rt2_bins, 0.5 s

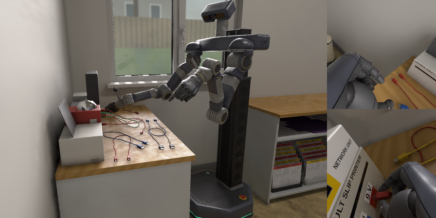R 677 -441 797, 83 -28 -47, -37 -93 -9, 0, tips 6 43 120, 14 71 127, 6 45 63, -10 43 57, -22 41 51. L 526 266 996, 56 -46 -68, -64 -77 -1, 19, tips 15 -23 124, 15 -71 125, 6 -43 74, -10 -40 66, -22 -39 59. Base. Camera 1009 1090 1175, -46 -86 -23, -88 47 0

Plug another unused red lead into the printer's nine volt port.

0 106 125 124 114 139 169 236 132 125 129 128 124 127 128 126 131 128 127 134 128 127 131 127 128 128 128 128 128 204 128 128 128 128 128 128 128 128 128 128 128 128 128 128 128 128 128 128
